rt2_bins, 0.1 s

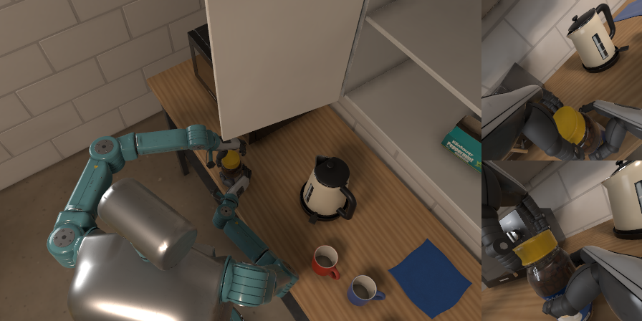R 539 -68 948, 76 55 -35, 58 -81 0, 64, tips 15 7 124, 21 85 126, 4 87 125. L 537 -71 1039, 0 0 -100, -68 73 0, 81, tips 16 2 124, 21 -94 125, 4 -94 125. Camera -227 -322 2346, 50 14 -86, 22 -98 -3

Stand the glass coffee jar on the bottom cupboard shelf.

0 128 128 128 128 128 128 126 128 128 128 128 128 128 129 128 128 128 128 128 128 128 128 40 128 128 128 128 128 128 128 128 128
